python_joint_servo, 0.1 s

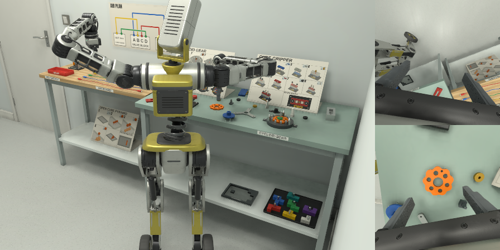R joints 88 63 -90 119 -91 89 -28, 380 -252 82, -1 0 -100, 99 -11 -1, 102. L joints 22 122 -1 106 -54 102 -52, 286 425 317, 0 0 -100, 91 41 0, 110. Torso joints 397. Base. Camera -1481 -48 778, 90 -1 -43, -1 -100 0
right.servo_j([1.542, 1.098, -1.572, 2.072, -1.590, 1.561, -0.485])
right.gripper.move(0.102)
left.servo_j([0.385, 2.124, -0.014, 1.857, -0.950, 1.782, -0.903])
left.gripper.move(0.110)
torso.move(0.397)
base.move(0.000, 0.000, 0.000)

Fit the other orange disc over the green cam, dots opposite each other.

right.servo_j([1.537, 1.077, -1.568, 2.062, -1.595, 1.554, -0.474])
